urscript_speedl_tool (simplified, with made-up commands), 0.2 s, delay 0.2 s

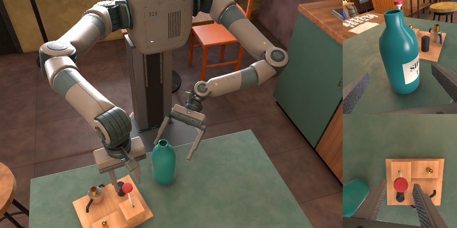R -128 790 488, 3 100 0, -92 3 -39, 54. L 11 898 700, -43 43 -79, -88 0 47, 128. Camera 998, 0 71 70, 100 -1 0

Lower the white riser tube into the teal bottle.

right: speedl(in_tool([-0.002, 0.004, 0.016, 0.00, 0.00, 0.00]), a=5)
right: rq_move(148)
left: speedl(in_tool([0.008, 0.003, 0.112, 0.00, 0.00, 0.00]), a=5)
left: rq_move(0)
